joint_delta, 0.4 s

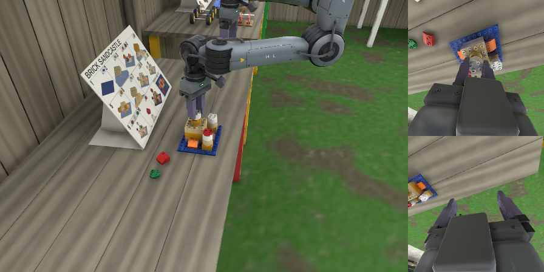R joints 10 -7 -40 97 3 -109 37, 390 38 230, 0 0 -100, 0 -100 0, 94. L joints -2 -2 28 94 -40 -92 -7, 386 366 109, 0 1 -100, -32 -95 0, 31. Torso joints 576. Base. Camera 54 1123 660, 29 -73 -62, -93 -37 0

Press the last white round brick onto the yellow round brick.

R499501500501500499500500 L492511485486506520509470 B500500500
